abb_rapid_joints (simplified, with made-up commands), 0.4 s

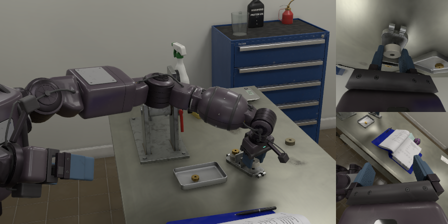R joints 66 53 -28 124 -87 61 -22, 497 -40 409, 21 85 -48, 92 -1 38, 94. L joints 40 77 -47 56 -105 88 144, 502 735 48, -26 21 -94, -41 -91 -9, 39. Torso joints 269. Camera 1025 -474 800, -53 75 -40, 82 56 -4
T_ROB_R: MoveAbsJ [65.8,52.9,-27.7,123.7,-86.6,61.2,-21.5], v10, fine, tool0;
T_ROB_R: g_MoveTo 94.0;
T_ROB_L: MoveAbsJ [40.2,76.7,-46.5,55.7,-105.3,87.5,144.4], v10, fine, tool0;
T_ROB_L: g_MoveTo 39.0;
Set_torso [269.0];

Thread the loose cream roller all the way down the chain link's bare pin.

T_ROB_R: MoveAbsJ [65.8,52.9,-27.7,123.7,-86.7,61.2,-21.5], v10, fine, tool0;
T_ROB_L: MoveAbsJ [48.4,69.6,-51.4,41.3,-109.0,96.8,135.8], v150, fine, tool0;
T_ROB_L: g_MoveTo 30.8;
